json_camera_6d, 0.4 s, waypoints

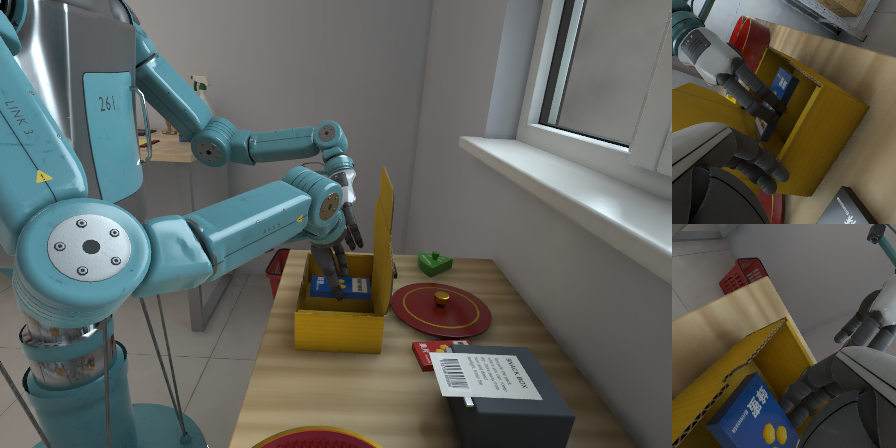R 4 104 712, 26 90 35, 2 -37 93, 50, tips 15 15 124, 21 80 125, 4 81 125. L 38 24 874, 33 89 32, 1 -34 94, 76, tips 15 -1 124, 21 -92 125, 4 -92 125. Base. Camera 1134, 4 -93 -35
{"right": {"position": [0.004, 0.104, 0.712], "rotation": [-0.965, 0.238, 0.113, 0.019, -0.366, 0.931], "gripper": 0.050, "thumb": [0.015, 0.015, 0.124], "index": [0.021, 0.080, 0.125], "middle": [0.004, 0.081, 0.125]}, "left": {"position": [0.038, 0.024, 0.874], "rotation": [-0.943, 0.310, 0.120, 0.008, -0.338, 0.941], "gripper": 0.076, "thumb": [0.015, -0.001, 0.124], "index": [0.021, -0.092, 0.125], "middle": [0.004, -0.092, 0.125]}, "base": [0.000, 0.000, 0.000]}

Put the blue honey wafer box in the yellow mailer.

{"right": {"position": [0.008, 0.143, 0.726], "rotation": [-0.964, 0.241, 0.114, 0.019, -0.366, 0.930], "gripper": 0.036, "thumb": [0.015, 0.024, 0.123], "index": [0.021, 0.073, 0.124], "middle": [0.004, 0.077, 0.124]}, "left": {"position": [0.038, 0.024, 0.874], "rotation": [-0.943, 0.310, 0.120, 0.009, -0.339, 0.941], "gripper": 0.076, "thumb": [0.015, -0.001, 0.124], "index": [0.021, -0.093, 0.125], "middle": [0.004, -0.092, 0.125]}, "base": [0.000, 0.000, 0.000]}
